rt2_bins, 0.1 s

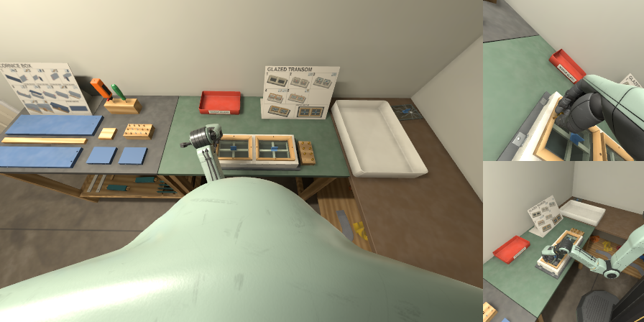R 577 141 109, 4 -10 -99, 100 0 4, 1, tips 19 46 149, 31 66 151, 8 65 149, -13 50 69. Base. Head 0 62. Camera 95 0 814, 47 0 -88, 0 -100 0

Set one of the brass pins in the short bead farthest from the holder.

0 128 128 128 128 128 128 254 128 130 128 127 127 128 128 127 128 128 128 128 128 128 128 128 128
